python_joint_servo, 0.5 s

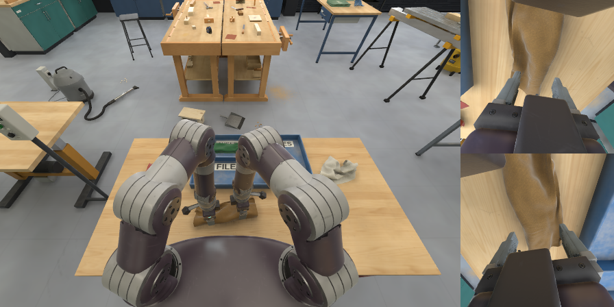R joints -27 36 46 94 -3 4 -70, 337 -46 867, 1 0 -100, 98 18 1, 88. L joints -23 40 38 111 1 -8 -58, 301 89 868, 0 0 -100, -99 -17 0, 66. Torso joints 818. Base. Head 0 52. Camera 16 0 1687, 61 0 -79, 0 -100 0
right.servo_j([-0.478, 0.629, 0.798, 1.641, -0.045, 0.065, -1.226])
right.gripper.move(0.088)
left.servo_j([-0.393, 0.690, 0.659, 1.929, 0.010, -0.134, -1.018])
left.gripper.move(0.066)
torso.move(0.818)
base.move(0.000, 0.000, 0.000)
head.move(0.000, 0.909)

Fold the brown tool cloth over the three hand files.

right.servo_j([-0.472, 0.731, 0.870, 1.510, -0.103, 0.022, -1.174])
left.servo_j([-0.394, 0.822, 0.686, 1.821, 0.007, -0.185, -1.005])
